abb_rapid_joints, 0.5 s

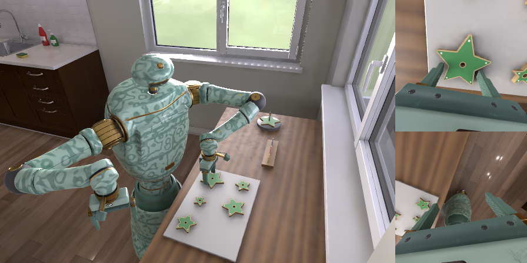R joints 144 89 -119 128 143 -125 114, 364 -396 222, 0 -1 -100, -50 -86 1, 110. L joints 104 28 -122 135 91 -80 150, 318 111 29, 1 0 -100, 29 -96 0, 78. Torso joints 245. Base. Camera 955 -594 943, -58 58 -56, 72 69 -4
T_ROB_R: MoveAbsJ [144.1,88.7,-118.5,127.8,143.0,-125.3,113.8], vmax, fine, tool0;
T_ROB_R: g_MoveTo 110.0;
T_ROB_L: MoveAbsJ [104.1,27.9,-121.8,134.6,90.6,-79.6,150.1], vmax, fine, tool0;
T_ROB_L: g_MoveTo 78.0;
Set_torso [244.9];
Set_base [0.0,0.0,0.0];

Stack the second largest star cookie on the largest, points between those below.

T_ROB_L: MoveAbsJ [103.7,27.8,-122.0,134.4,90.0,-79.5,150.2], vmax, fine, tool0;
T_ROB_L: g_MoveTo 75.0;
